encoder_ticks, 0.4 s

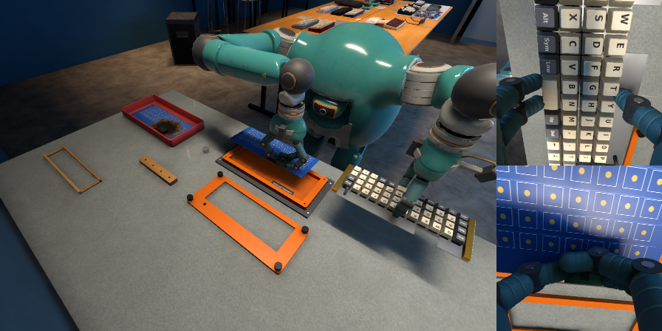R joints 126 40 -72 102 96 -93 -10, 461 25 59, 6 2 -100, -17 99 1, 10, tips 0 -18 129, 12 -7 123, -12 25 131. L joints 125 96 -74 115 -69 98 49, 446 308 122, -3 0 -100, 100 0 -3, 66, tips 0 42 145, 12 -41 146, -12 -41 146. Torso joints 316. Base. Camera 889 248 501, -56 -45 -69, -63 77 1
3479,2508,1232,3208,3139,988,1933,10,0,-18,129,12,-7,123,-12,25,131,3473,3137,1208,3351,1266,3167,2606,66,0,42,145,12,-41,146,-12,-41,146,316,0,0,2048

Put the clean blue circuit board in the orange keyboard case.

3461,2459,1221,3121,3089,1025,1882,0,0,-2,119,12,-7,123,-12,2,119,3475,3137,1209,3351,1267,3169,2606,51,0,13,139,12,-18,142,-12,-17,142,316,0,0,2048
